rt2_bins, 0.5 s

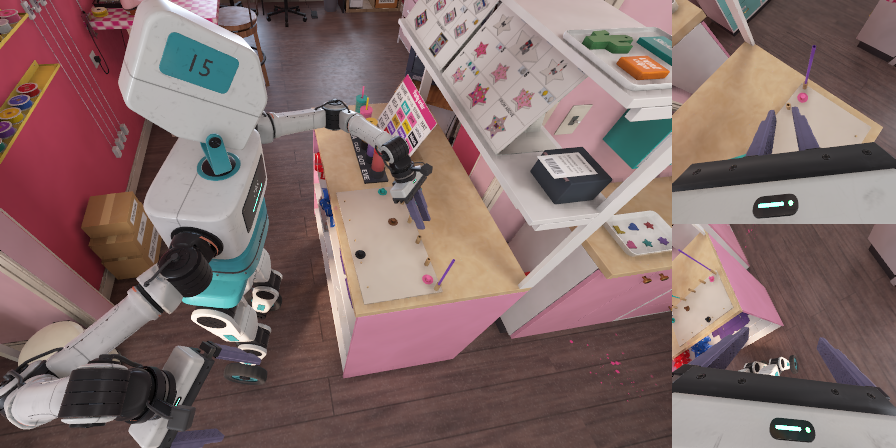R 210 -466 1191, 42 19 -89, -33 -88 -34, 128. L 629 98 1052, 49 -28 -83, -49 -87 1, 30. Base. Camera 378 -573 1878, -2 61 -80, 100 9 4

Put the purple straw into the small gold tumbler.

0 128 128 128 128 128 128 0 174 49 146 128 127 108 194 128 128 128
